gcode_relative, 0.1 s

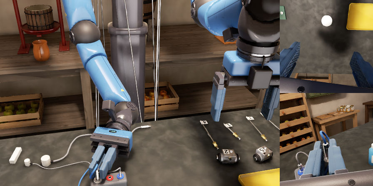R 678 -78 161, 96 -28 0, -28 -96 0, 14. L 683 216 312, 0 0 -100, 0 100 0, 94. Camera 1141 -13 633, -86 5 -51, 5 100 1

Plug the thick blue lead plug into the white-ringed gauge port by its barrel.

T1 G91 G1 X0.0 Y0.0 Z0.0 A0.0 B0.0 C0.0 S0.0
